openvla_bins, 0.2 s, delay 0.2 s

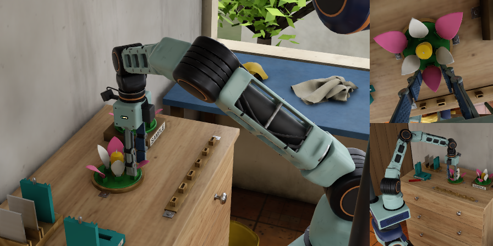R -123 98 1420, 1 87 49, 34 -46 82, 48. Base. Camera 853, 0 -87 -50

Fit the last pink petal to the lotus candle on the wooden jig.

128 109 117 128 128 128 89 128 128 128
